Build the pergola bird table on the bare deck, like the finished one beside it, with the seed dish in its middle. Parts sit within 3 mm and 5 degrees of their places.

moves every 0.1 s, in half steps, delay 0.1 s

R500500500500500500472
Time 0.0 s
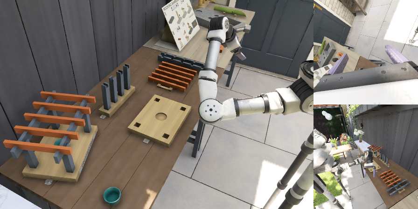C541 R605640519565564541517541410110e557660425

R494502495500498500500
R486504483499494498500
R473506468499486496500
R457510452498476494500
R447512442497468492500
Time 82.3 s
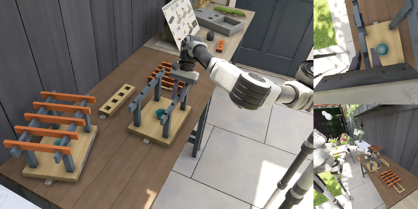C541 R527667450481590460410501545028e569606389

R506460513500502500500
R505462511500504500500
R501462516500512500500
R498462526500522500500
R497472538500530500500
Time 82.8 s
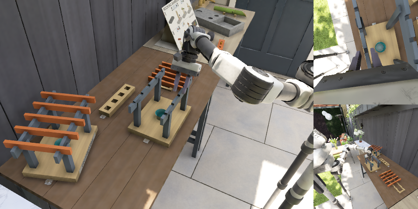C541 R528656454478590461413501550028e570601391

R495486549500534500500
R494500555500536497500
R493508556502538499500e483516524
R494516558500538500500
R493522561500538500500
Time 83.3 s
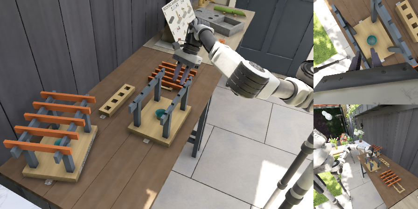C541 R527655467468590470434501575028e567603397

R493526561502536499500
R493528561502536499500
R493530561500536500500
R495530562500538500500
R495530562502538499500
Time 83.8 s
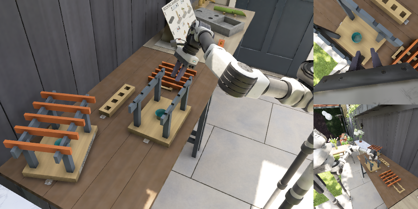C541 R525662483460590482462501592028e562608405

R495528559503536500500
R496528561503536500500
R496530564500538500500
R496532564500536500500
R496532564502536499500
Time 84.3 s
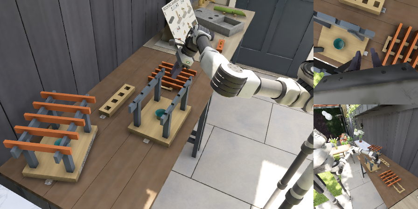C541 R524670500457590497495501600028e558614412

R496532564502538499500
R495536567502538499500
R496542568500536500500
R495542567501534502500
R496544557503530500500
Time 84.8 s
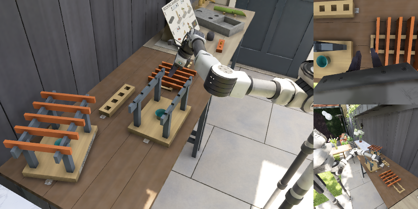C541 R523679517459591511528500596028e555621422

R495542545502526499500
R493540529500518500500
R494536516500510500500
R496524505
R498514501500502500500
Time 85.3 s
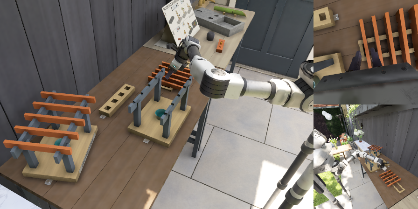C541 R521690526462591519544500590028e554628426

hold
R498504501
hold
hold
hold
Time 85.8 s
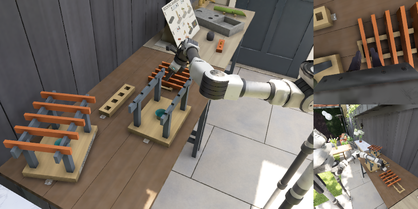C541 R521691526462591519545500590028e554628426

R498512501
R496526501
R494538502
R492540503
R495536503
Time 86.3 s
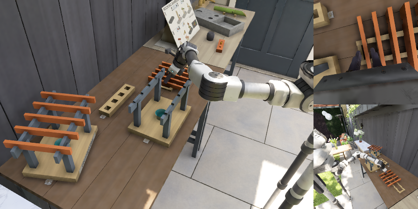C541 R520698526462591519544500590028e554632427

R496526501
R497514500
hold
hold
R500500500500500500478
hold
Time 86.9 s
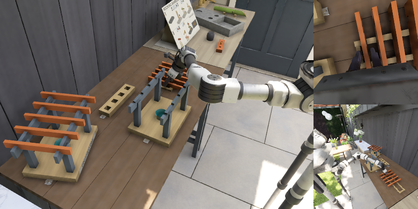C541 R519701527462591519544500590028e554634427

hold
hold
hold
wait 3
R500482500
R500462500
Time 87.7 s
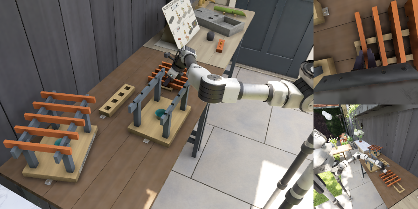C541 R519701527462591519544500590011e554633427

R500438500
R500422500
R500406500
R499398498
R498396490
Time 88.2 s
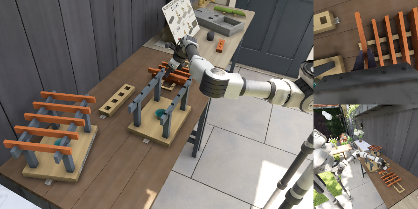C541 R519682527462591519545500590011e555623426

R497398478
R494406460
R492416442
R491434424
R489450410
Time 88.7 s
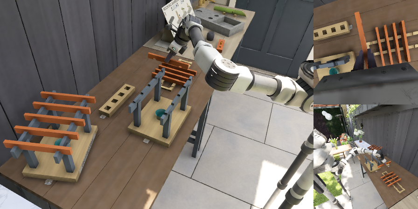C541 R518657517462591519545500589011e559612415

R487468401
R487480397
R488486396e528510410
R488488396
R487490397
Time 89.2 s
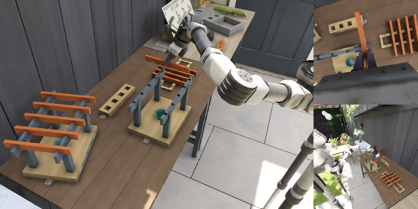C541 R515650490462590519545500589011e566612392

R487492397
R489496403
R490502412
R492508432
R493516451
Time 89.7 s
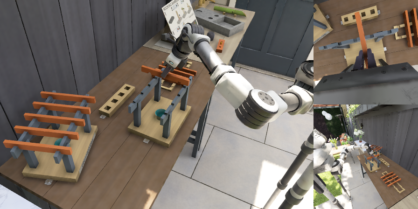C541 R512649465462590519545500589011e575615374

R496524473
R498530487
R499524496
R500514497
R500508500
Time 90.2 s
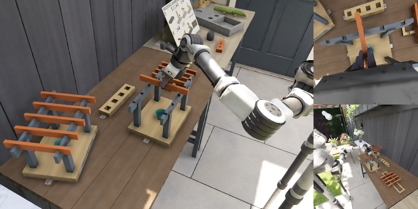C541 R511655460462591519545500589011e577618371

hold
R500502500
hold
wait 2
R500502500
R500506500
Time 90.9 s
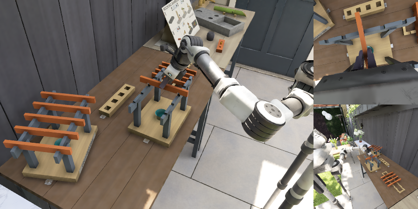C541 R511656460462591519545500589011e577619371

R500510500
R500510500
R500510500
R500510500
R500510500
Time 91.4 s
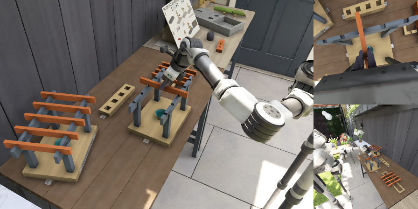C541 R511658460462591519545500589011e577620371

R500510500
R500510500
R500508500
R500508500
R500510500
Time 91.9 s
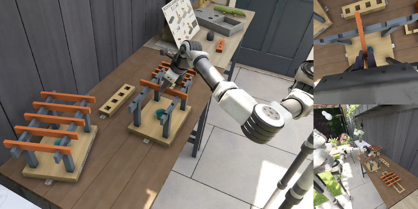C541 R511661460462591519545500589011e577621370

R500508500
hold
hold
R500500500500500500517
hold
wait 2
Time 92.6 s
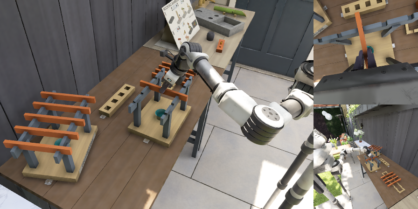C541 R511662460462591519545500589012e577622370

hold
hold
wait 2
R505482497
R511466495
R510462498
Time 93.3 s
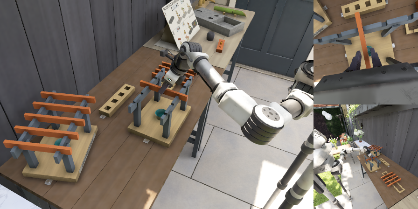C541 R512660459462591519545500590028e578620370

R509468506
R511480529
R514492556
R518506582
R521520597500500500503
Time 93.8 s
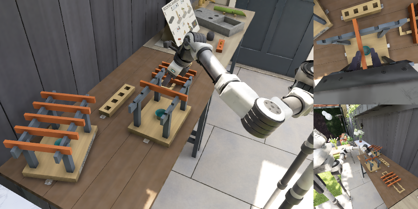C541 R515654467462591519545500589028e573616377

R522530604
R520532606
R522534604
R522536604
R522536604
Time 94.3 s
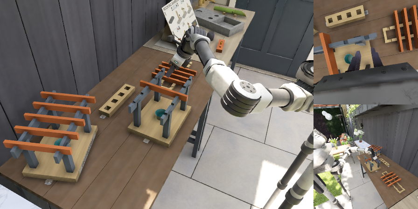C541 R521662494462591519545500590031e562615398

R522536604
R522538604
R520540603
R516546593
R512554584503500500500
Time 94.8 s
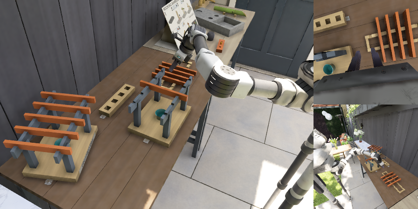C541 R526672522462591519544500590031e556619423

R506560569
R502562552
R497558531
R495548513
R493530505
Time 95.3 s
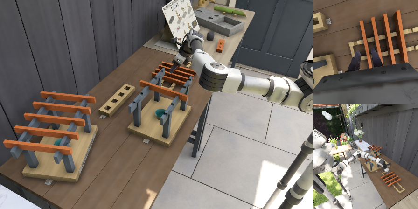C541 R527688536462591519544499590031e555627435

R498514501
R500506500
R500504500
hold
hold
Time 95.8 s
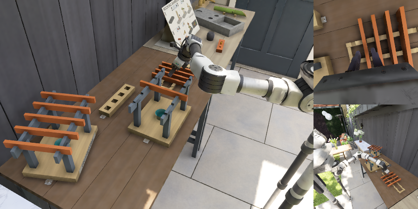C541 R526691536462590520544499590031e554629435

hold
R497512500
R494526502
R492538503
R492540503
R494536502
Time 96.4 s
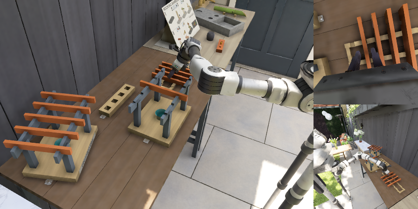C541 R525697537462590520544499590031e554632436

R494526502
R498514501
R500506500
hold
R500500500500500500475
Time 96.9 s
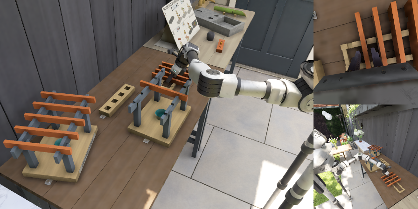C541 R524702537462590520544499590031e554634436

hold
hold
hold
hold
hold
hold
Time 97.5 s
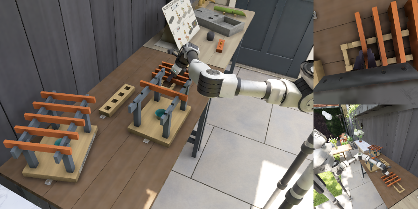C541 R524701537462590520544499590011e554634436

hold
R500482500
R500460500
R500434500
R500418500
R499404498
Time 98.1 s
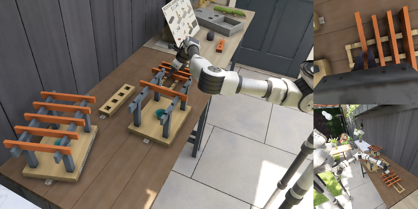C541 R524689537462590520544499590011e555628436

R498396497
R496394488
R494396475
R488406455
R484420435e507470444
